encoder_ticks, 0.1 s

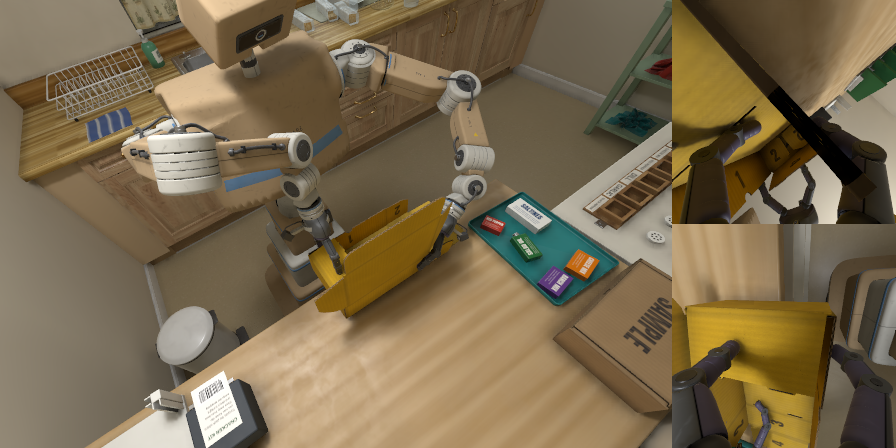R joints 117 -8 -111 113 -67 1 33, 332 -46 939, 28 -2 -96, -96 6 -28, 97, tips 0 -57 146, 0 57 146. L joints 68 48 -90 85 -28 29 -83, 449 150 883, 14 -85 -51, 78 -22 59, 54, tips 0 38 146, 0 -33 145. Torso joints 499. Base. Camera 717 -183 1609, -55 25 -80, 54 83 -12
3380,1954,787,3331,1286,2061,2424,97,0,-57,146,0,57,146,2819,2597,1020,3009,1730,2376,1101,54,0,38,146,0,-33,145,499,0,0,2048

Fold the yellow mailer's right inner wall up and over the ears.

3359,1962,767,3240,1328,2142,2300,82,0,-55,146,0,52,147,2793,2594,1014,3005,1755,2356,1075,93,0,35,146,0,-74,142,496,0,0,2048
